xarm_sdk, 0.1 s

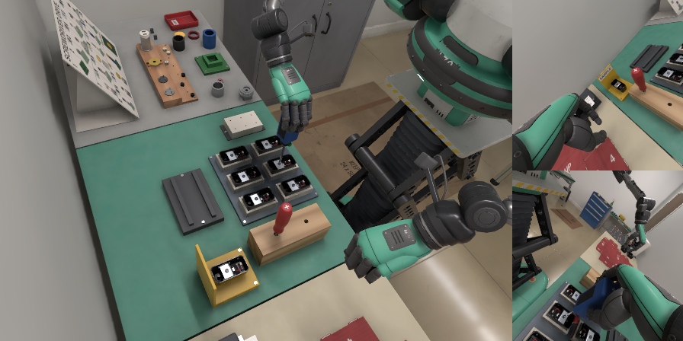R 370 -122 997, 0 13 -99, -10 99 13, 36, tips 14 20 124, 21 70 125, 4 71 125, -13 68 122, -28 67 109. L 441 238 1010, 0 1 -100, -96 26 0, 4, tips 15 -33 124, 16 -60 125, 7 -44 74, -10 -40 66, -22 -39 60. Base. Camera 775 337 1584, -35 -49 -80, -89 45 11
right.set_servo_cartesian([369.6, -122.1, 997.4, 172.4, 0.7, -174.1])
right.set_gripper_position(318)
right.move_thumb(14.2, 19.9, 124.2)
right.move_index(20.9, 70.5, 125.3)
right.move_middle(3.9, 71.1, 125.1)
right.move_ring(-12.7, 68.1, 122.0)
right.move_little(-27.6, 67.2, 109.3)
left.set_servo_cartesian([440.9, 238.5, 1009.8, -179.9, 0.4, -105.3])
left.set_gripper_position(35)
left.move_thumb(15.0, -33.1, 124.4)
left.move_index(15.6, -60.2, 125.1)
left.move_middle(6.5, -44.0, 74.3)
left.move_ring(-9.6, -40.2, 65.9)
left.move_little(-21.6, -39.2, 59.5)
base.move(0.0, 0.0, 0.0)

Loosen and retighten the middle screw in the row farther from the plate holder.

right.set_servo_cartesian([368.8, -122.4, 994.1, 172.3, 0.5, -174.4])
right.set_gripper_position(186)
right.move_thumb(17.1, 62.8, 107.3)
right.move_index(20.6, 47.1, 118.2)
right.move_middle(3.9, 58.7, 120.9)
right.move_ring(-11.8, 62.4, 120.6)
right.move_little(-27.5, 67.1, 109.3)
left.set_servo_cartesian([441.2, 238.3, 1009.8, -179.9, 0.4, -105.3])
left.set_gripper_position(36)
left.move_thumb(15.0, -33.2, 124.4)
left.move_index(14.8, -60.4, 125.7)
left.move_ring(-9.7, -40.4, 65.9)
left.move_little(-21.5, -39.4, 59.5)
base.move(-0.1, -0.1, 0.0)
